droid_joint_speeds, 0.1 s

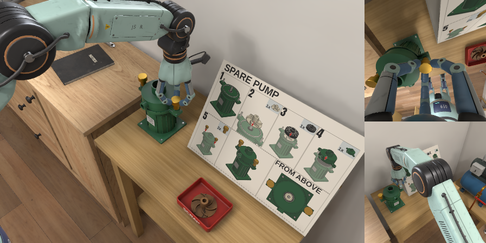R joints -7 43 61 -1 68 134, 613 74 955, -1 0 -100, -61 -80 1, 24, tips 0 -19 146, 17 10 145, -18 9 146. Torso joints 257. Camera 274 -511 1625, 34 56 -75, 84 -54 -2

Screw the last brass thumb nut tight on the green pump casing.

[0.00, 0.00, -0.01, 0.00, 0.01, 0.00, 0.82, 0.000, -0.042, 0.011, 0.048, 0.026, 0.017, -0.051, 0.028, 0.017, 0.000]
